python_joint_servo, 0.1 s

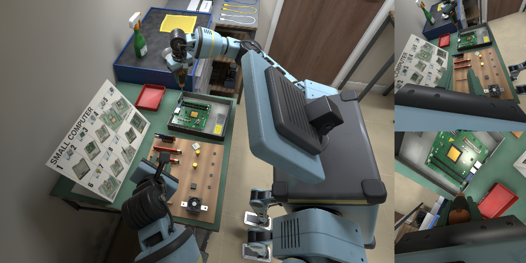R joints 131 46 -90 62 -85 103 -117, 608 -404 167, -2 2 -100, 71 71 0, 33. L joints -39 128 92 97 -45 61 -69, 528 133 326, 16 -79 -59, -87 17 -47, 35. Torso joints 386. Base. Camera 365 417 911, 11 -57 -81, -98 -20 0
right.servo_j([2.278, 0.794, -1.566, 1.089, -1.490, 1.791, -2.048])
right.gripper.move(0.033)
left.servo_j([-0.683, 2.240, 1.611, 1.687, -0.785, 1.067, -1.208])
left.gripper.move(0.035)
torso.move(0.386)
base.move(0.000, 0.000, 0.000)

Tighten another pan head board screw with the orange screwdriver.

right.servo_j([2.268, 0.796, -1.564, 1.084, -1.489, 1.783, -1.662])
right.gripper.move(0.000)
left.servo_j([-0.684, 2.243, 1.610, 1.684, -0.785, 1.067, -1.209])
